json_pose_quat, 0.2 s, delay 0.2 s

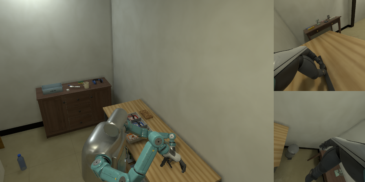R 505 -257 538, 0 0 -100, 100 0 0, 96, tips 15 -12 123, 21 106 124, 4 106 125. L 501 260 40, -27 -20 -94, -59 81 0, 7, tips 15 -30 124, 17 -60 126, 7 -44 63. Base. Camera 453 -1039 1406, -18 87 -46, 97 22 3
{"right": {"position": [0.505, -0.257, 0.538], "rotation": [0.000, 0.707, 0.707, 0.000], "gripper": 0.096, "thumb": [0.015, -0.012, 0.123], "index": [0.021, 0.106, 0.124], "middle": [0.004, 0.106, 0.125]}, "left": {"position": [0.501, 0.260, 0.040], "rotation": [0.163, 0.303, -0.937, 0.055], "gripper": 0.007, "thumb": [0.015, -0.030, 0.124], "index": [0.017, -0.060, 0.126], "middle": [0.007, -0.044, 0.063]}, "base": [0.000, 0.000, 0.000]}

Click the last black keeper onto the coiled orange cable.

{"left": {"position": [0.464, 0.285, 0.086], "rotation": [0.162, 0.323, -0.930, 0.059], "gripper": 0.000, "thumb": [0.017, -0.050, 0.118], "index": [0.019, -0.040, 0.117]}}
